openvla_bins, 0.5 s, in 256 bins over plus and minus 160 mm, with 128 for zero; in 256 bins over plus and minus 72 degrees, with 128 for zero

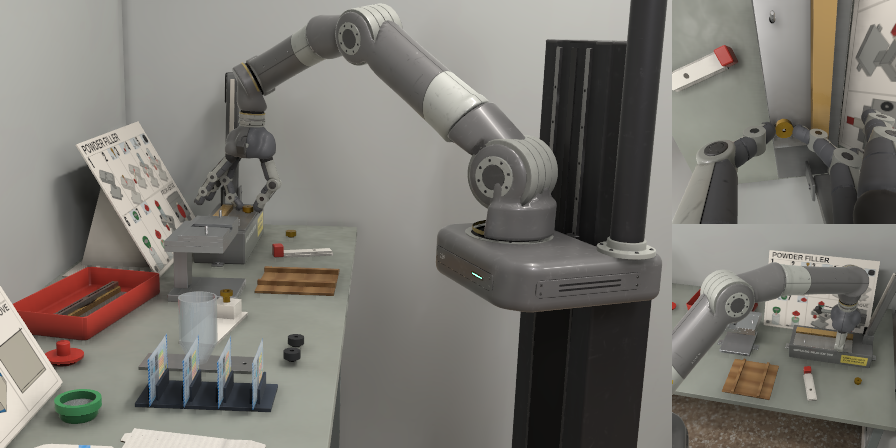R -200 -51 2000, -7 97 23, -98 -11 17, 22, tips 0 -24 176, 30 107 170, 0 22 178, -30 105 172. Base. Camera 493, 2 -98 -22

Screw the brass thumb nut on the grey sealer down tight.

127 127 128 131 36 103 52 128 123 128 128 133 124 128 132 128 128 134 124 128 128 128
